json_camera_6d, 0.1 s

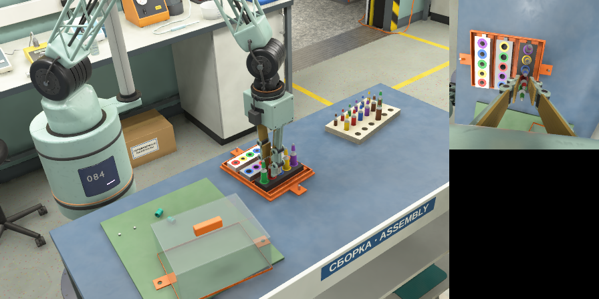R 137 47 1429, 9 82 56, 62 40 -68, 26. Base. Camera 930, -9 -82 -56
{"arm": {"position": [0.137, 0.047, 1.429], "rotation": [0.781, -0.410, 0.472, 0.618, 0.395, -0.679], "gripper": 0.026}, "base": [0.000, 0.000, 0.000]}

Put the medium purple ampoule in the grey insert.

{"arm": {"position": [0.136, 0.043, 1.427], "rotation": [0.781, -0.410, 0.472, 0.618, 0.395, -0.680], "gripper": 0.026}, "base": [0.000, 0.000, 0.000]}
